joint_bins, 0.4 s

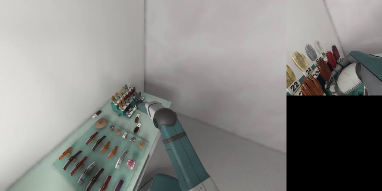R joints -50 61 72 -22 73, 562 649 87, 0 90 -45, 100 0 0, 11, tips 15 29 124, 16 64 126, 7 44 66. Torso joints 478. Base. Head 28 42. Camera 14 212 727, 66 35 -67, 47 -88 0

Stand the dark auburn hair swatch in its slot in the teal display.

128 131 127 127 128 24 128 123 129 128 133 130 128 128 128 128 128 128 128 128 128
